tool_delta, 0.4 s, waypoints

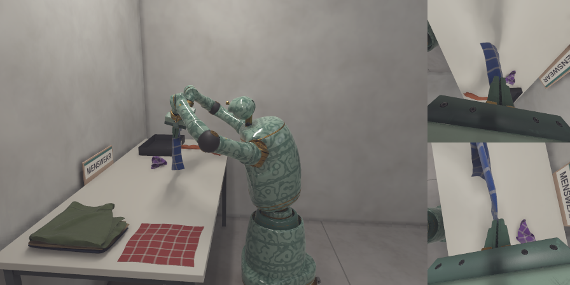R -190 372 1808, -26 89 -38, -97 -25 7, 2. L -198 372 1575, -16 88 44, -96 -24 13, 2. Base. Camera 1436, 0 25 97, 100 0 0

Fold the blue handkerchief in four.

R505444488509498503498 L491443491502505498499 B500500500
